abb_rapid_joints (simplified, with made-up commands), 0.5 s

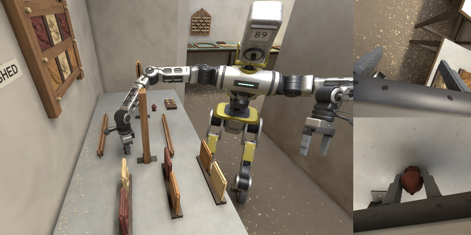R joints 91 73 -121 72 100 -62 -139, 407 -540 21, 0 0 -100, -71 -71 -1, 37. L joints 133 68 -121 130 86 -74 -79, 408 259 253, 42 -1 -91, 58 -76 28, 110. Torso joints 315. Base. Camera 1040 -75 695, -81 -25 -53, -31 95 3
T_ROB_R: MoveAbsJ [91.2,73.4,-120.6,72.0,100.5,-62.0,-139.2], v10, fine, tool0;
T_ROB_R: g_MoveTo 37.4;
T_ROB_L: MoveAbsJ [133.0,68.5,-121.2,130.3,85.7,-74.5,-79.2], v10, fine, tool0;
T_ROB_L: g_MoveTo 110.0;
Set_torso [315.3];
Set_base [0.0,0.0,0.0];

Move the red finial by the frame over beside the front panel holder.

T_ROB_R: MoveAbsJ [95.7,76.1,-118.4,75.0,97.8,-68.1,-138.0], v40, fine, tool0;
T_ROB_R: g_MoveTo 0.0;
Set_base [-0.1,0.0,0.0];
